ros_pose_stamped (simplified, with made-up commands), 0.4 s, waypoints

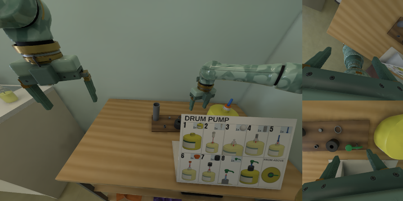R 496 -402 169, -1 -2 -100, -10 -99 2, 72. L 458 129 362, 0 0 -100, 0 -100 0, 110. Base. Camera 165 -25 546, 76 -23 -61, -29 -96 0
right_pose: {position: {x: 0.4957, y: -0.4017, z: 0.1691}, orientation: {x: 0.999, y: -0.051, z: -0.007, w: 0.010}}
right_gripper: {position: 0.0722}
left_pose: {position: {x: 0.4580, y: 0.1293, z: 0.3625}, orientation: {x: 1.000, y: 0.000, z: 0.001, w: 0.000}}
left_gripper: {position: 0.1100}
base: {forward: 0.0000, left: 0.0000, turn_left: 0.000}

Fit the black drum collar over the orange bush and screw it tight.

right_pose: {position: {x: 0.5120, y: -0.3157, z: 0.0805}, orientation: {x: 1.000, y: 0.000, z: -0.006, w: 0.007}}
left_pose: {position: {x: 0.4579, y: 0.1292, z: 0.3625}, orientation: {x: 1.000, y: 0.000, z: 0.001, w: 0.000}}
